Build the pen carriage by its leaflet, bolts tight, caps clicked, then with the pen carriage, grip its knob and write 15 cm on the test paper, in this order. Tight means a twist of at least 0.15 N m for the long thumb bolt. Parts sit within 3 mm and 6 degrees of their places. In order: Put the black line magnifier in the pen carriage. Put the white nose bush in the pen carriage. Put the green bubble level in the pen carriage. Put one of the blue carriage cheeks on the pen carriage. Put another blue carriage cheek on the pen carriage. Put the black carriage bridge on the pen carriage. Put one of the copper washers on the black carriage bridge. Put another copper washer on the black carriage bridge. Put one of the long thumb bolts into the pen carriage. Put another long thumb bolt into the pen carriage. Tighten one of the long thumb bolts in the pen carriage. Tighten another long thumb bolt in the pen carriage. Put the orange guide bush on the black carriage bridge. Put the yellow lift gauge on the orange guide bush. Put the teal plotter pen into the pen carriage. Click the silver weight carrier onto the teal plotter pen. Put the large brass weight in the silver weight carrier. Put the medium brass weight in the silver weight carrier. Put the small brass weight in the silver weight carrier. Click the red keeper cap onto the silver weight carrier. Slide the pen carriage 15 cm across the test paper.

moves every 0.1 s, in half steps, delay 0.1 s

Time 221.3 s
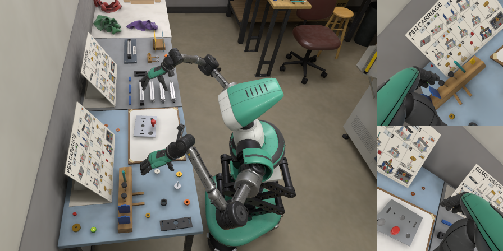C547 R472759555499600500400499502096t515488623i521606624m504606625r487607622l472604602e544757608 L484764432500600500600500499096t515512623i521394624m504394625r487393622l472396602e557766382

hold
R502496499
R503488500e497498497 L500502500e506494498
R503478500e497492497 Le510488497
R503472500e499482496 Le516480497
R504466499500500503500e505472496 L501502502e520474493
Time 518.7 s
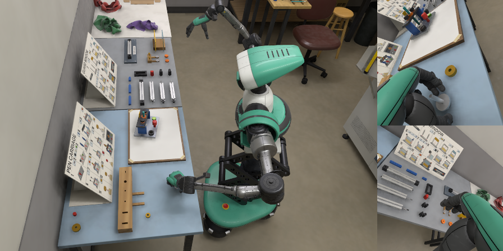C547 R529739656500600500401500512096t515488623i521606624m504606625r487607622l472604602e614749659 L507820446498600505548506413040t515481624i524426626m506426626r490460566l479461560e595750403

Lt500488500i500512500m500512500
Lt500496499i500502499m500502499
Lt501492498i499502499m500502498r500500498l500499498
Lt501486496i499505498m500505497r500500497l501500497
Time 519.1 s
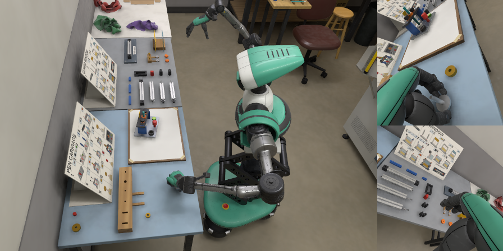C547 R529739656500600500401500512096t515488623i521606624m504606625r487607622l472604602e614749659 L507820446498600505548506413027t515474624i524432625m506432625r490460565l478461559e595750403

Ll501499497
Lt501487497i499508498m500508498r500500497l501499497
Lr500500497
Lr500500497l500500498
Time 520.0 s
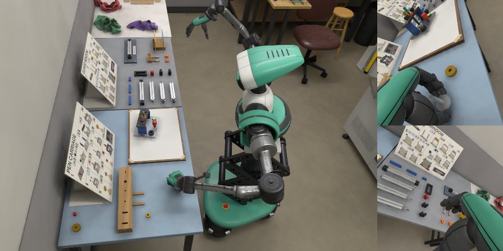C547 R529739656500600500401500512096t515488623i521606624m504606625r487607622l472604602e614749659 L506819446498600505548506413025t515473624i524433625m506433625r490460558l479460553e595750403

L471460556500492500500m500506498r499499499l500499499
L458456577500490500500
L453454587500488500500
L451452594501486502500t501486496r500499499
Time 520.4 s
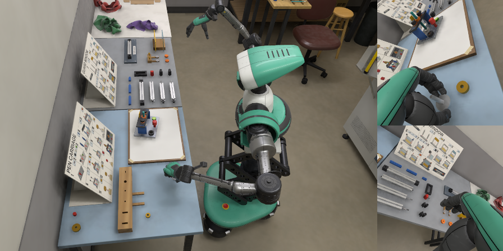C547 R529739656500600500401500512096t515488623i521606624m504606625r487607622l472604602e614749659 L501811456498600505553505415025t515473624i524433625m506433625r490458557l478458551e590750403

L451452594501486502500
L453452593501486502500
L453454593500486500500
L451458594500488500500e412506530
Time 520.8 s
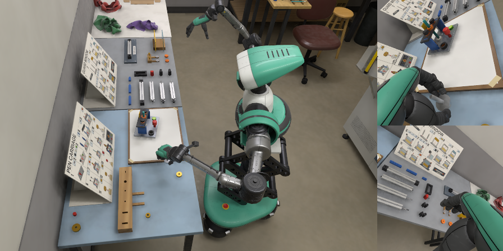C547 R529739656500600500401500512096t515488623i521606624m504606625r487607622l472604602e614749659 L490801476497600504562505421025t515473624i524433625m506433625r490458556l478458551e571754407

L450460595501488502500
L450460595501486502500
L451464594500486500500
L450466595500486500500
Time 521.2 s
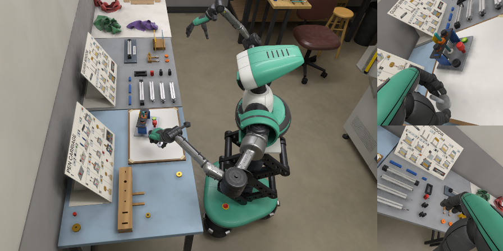C547 R529739656500600500401500512096t515488623i521606624m504606625r487607622l472604602e614749659 L480793495497600504569505427025t515473624i524433625m506433625r490458556l478458551e552754416

L448470596501488502500e419488566
L449472598501488502500
L448474596500488503500
L449476598498486501500
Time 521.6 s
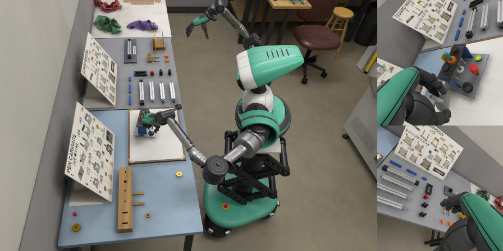C547 R529739656500600500401500512096t515488623i521606624m504606625r487607622l472604602e614749659 L469787514497600504575505434025t515473624i524433625m506433625r490458556l478458551e536752431

L450478595500486500500
L453480587501486502500
L458484575501488502500
L472494553500492503500
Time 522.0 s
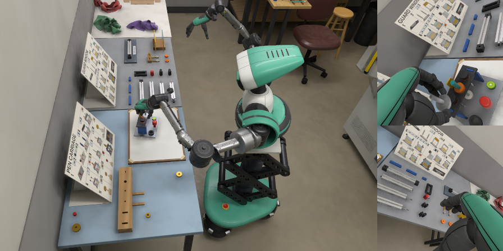C547 R529739656500600500401500512096t515488623i521606624m504606625r487607622l472604602e614749659 L460783531497600504580505440025t515473624i524433625m506433625r490458556l478458551e527750444

L482502534e487490537
L492504515501498502500
hold
hold
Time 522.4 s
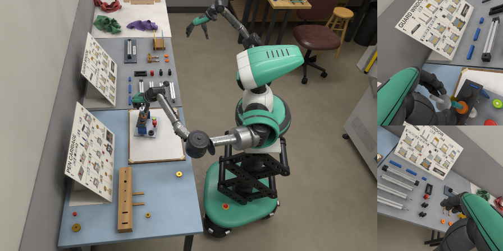C547 R529739656500600500401500512096t515488623i521606624m504606625r487607622l472604602e614749659 L455782539496600504582506443025t515473624i524433625m506433625r490458556l478458551e524748453

hold
hold
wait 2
L499500498
hold
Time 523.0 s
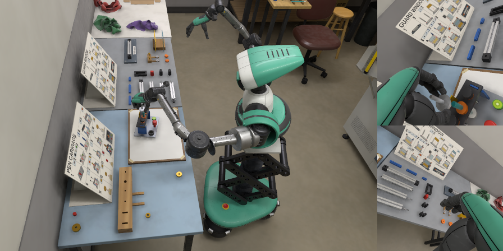C547 R529739656500600500401500512096t515488623i521606624m504606625r487607622l472604602e614749659 L455782539495600504582506443025t515473624i524433625m506433625r490458556l478458551e524748453

hold
hold
L505506503
L509514508
L508516509
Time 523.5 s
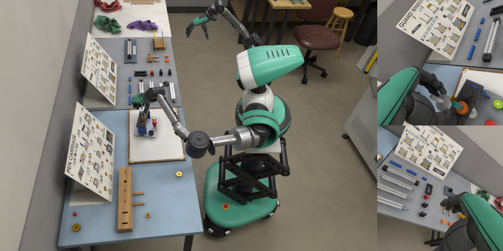C547 R529739656500600500401500512096t515488623i521606624m504606625r487607622l472604602e614749659 L456783540496600504582506444025t515473624i524433625m506433625r490458556l478458551e524749453

L504510507
L501506504
L501506502
L500506500
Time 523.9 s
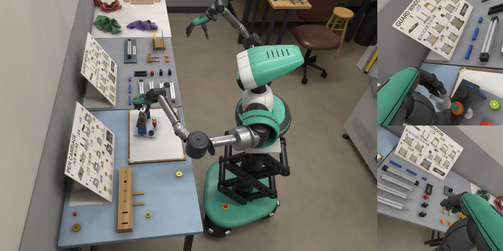C547 R529739656500600500401500512096t515488623i521606624m504606625r487607622l472604602e614749659 L456785541496600504582506444025t515473624i524433625m506433625r490458556l478458551e524750454

L499506498
L499508498
L500510500
hold
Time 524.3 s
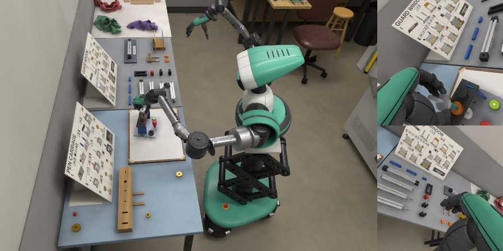C547 R529739656500600500401500512096t515488623i521606624m504606625r487607622l472604602e614749659 L456786541495600504582506444025t515473624i524433625m506433625r490458556l478458551e524750454

hold
hold
Lt500493499i500505499m500505499r500499500
hold
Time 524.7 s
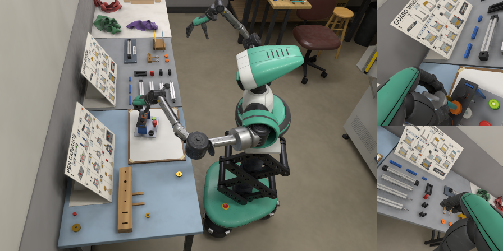C547 R529739656500600500401500512096t515488623i521606624m504606625r487607622l472604602e614749659 L456787541496600504582506444015t516466622i523436624m506436624r490458556l478458551e524751453

Lm500506498
Lt500491498i499506499m500506498
L500502500t500490497m500506498
hold
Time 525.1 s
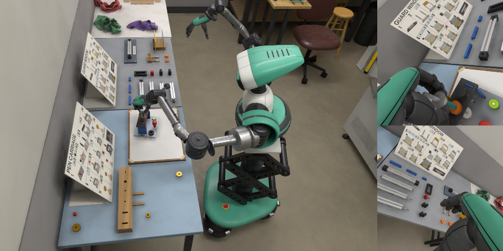C547 R529739656500600500401500512096t515488623i521606624m504606625r487607622l472604602e614749659 L456787541496600504582506444014t515467623i524437625m506438624r490457556l478458551e524751453

L502504499
hold
L500504500
L500502500
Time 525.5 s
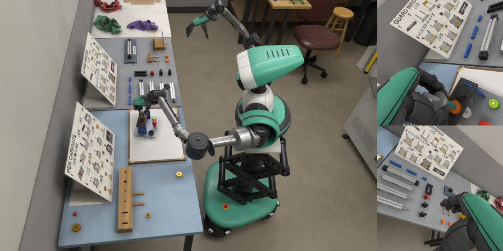C547 R529739656500600500401500512096t515488623i521606624m504606625r487607622l472604602e614749659 L456788541495600504582506444014t515467623i524437625m506438625r490457556l478458551e524751453

hold
hold
L500492500
L500484500i499507498m500507498
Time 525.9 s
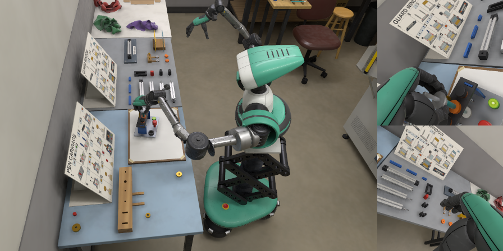C547 R529739656500600500401500512096t515488623i521606624m504606625r487607622l472604602e614749659 L456788541496600504582506444014t515467623i524437625m506438625r490457556l478458551e524751453

L497476497
L496474493
L495476491
L496482493t501491497i499506498m500505497
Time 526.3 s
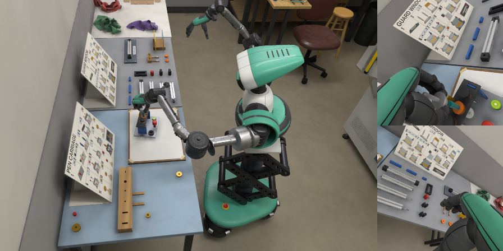C547 R529739656500600500401500512096t515488623i521606624m504606625r487607622l472604602e614749659 L456784540495600504582506444014t515467623i524438625m506438625r490457556l478458551e524750453

L498490494t501492498i499505498
hold
Lt501491498
L500498500t501489497
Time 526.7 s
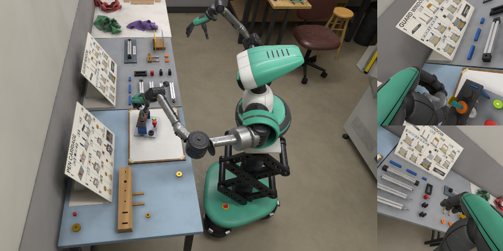C547 R529739656500600500401500512096t515488623i521606624m504606625r487607622l472604602e614749659 L455782539496600504582506443014t515468623i524438624m507438624r490457556l478458551e524749453

Li499506499m499506498
L503504503
L507514505
L509522508
L511524509t501491498m500505498
